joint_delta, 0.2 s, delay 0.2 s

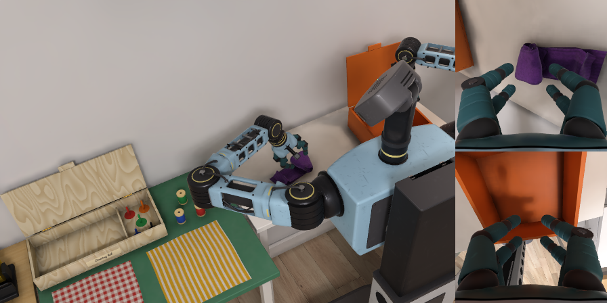R joints 129 75 -123 115 -79 90 -38, 412 -334 955, -1 0 -100, -26 -96 0, 28, tips 19 -22 131, 19 22 131, -19 22 131, -19 -22 131. L joints 82 48 -90 112 90 -59 -19, 450 54 878, 10 -46 -88, -11 88 -47, 49, tips 19 32 131, 19 -32 131, -19 -33 131, -19 33 131. Torso joints 635. Base. Camera -580 602 2042, 69 -21 -69, -40 -91 -12

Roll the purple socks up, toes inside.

R501502500501500500500501t500500500i500500499m500500500r500500500 L611178440278491220494499t500500500i500500500m500501500r500500500 B500500500
